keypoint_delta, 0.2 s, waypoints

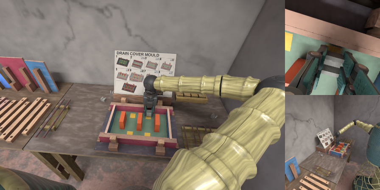R 59 656 571, 0 100 -1, 100 0 -8, 28. Base. Camera 1492, 2 67 75, 100 -3 0

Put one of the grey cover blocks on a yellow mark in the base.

R500518500503499499494500500
